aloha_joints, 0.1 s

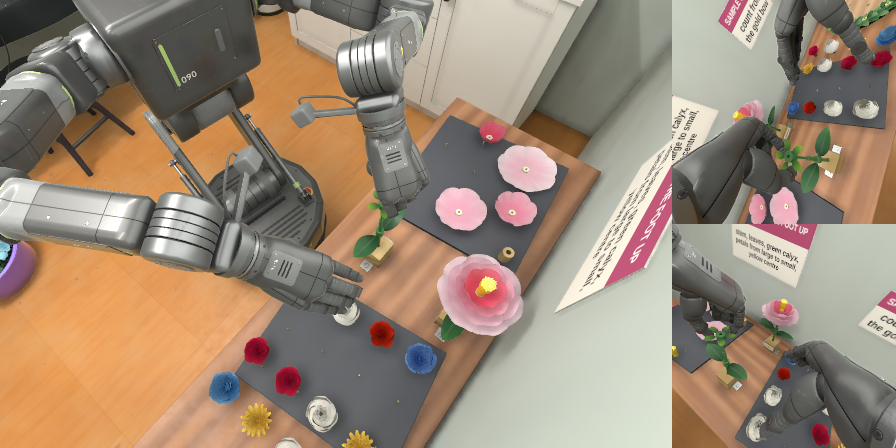R joints -61 145 75 76 116 -51 19, 624 -102 224, -14 31 -94, 91 41 0, 96, tips 15 -12 123, 21 106 124, 4 106 125, -13 107 122, -28 104 102. L joints 98 18 -64 79 62 -92 27, 607 55 216, -3 17 -99, -90 42 10, 9, tips 16 -30 124, 16 -63 125, 7 -45 62, -10 -43 56, -22 -42 51. Torso joints 198. Base. Camera 806 -193 747, -38 26 -89, 64 77 -5
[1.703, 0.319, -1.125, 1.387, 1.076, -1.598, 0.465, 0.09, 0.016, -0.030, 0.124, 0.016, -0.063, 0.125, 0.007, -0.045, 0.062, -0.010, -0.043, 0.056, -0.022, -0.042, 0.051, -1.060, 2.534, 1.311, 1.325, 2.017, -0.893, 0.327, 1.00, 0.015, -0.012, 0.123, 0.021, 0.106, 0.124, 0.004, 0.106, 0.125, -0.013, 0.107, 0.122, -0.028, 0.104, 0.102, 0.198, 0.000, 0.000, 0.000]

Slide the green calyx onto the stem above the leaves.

[1.693, 0.323, -1.127, 1.395, 1.071, -1.591, 0.470, 0.00, 0.017, -0.038, 0.122, 0.016, -0.057, 0.124, 0.007, -0.045, 0.062, -0.011, -0.042, 0.056, -0.021, -0.041, 0.052, -1.060, 2.534, 1.311, 1.326, 2.017, -0.893, 0.327, 1.00, 0.015, -0.012, 0.123, 0.021, 0.106, 0.124, 0.004, 0.106, 0.125, -0.013, 0.107, 0.122, -0.028, 0.104, 0.102, 0.198, 0.000, 0.000, 0.000]
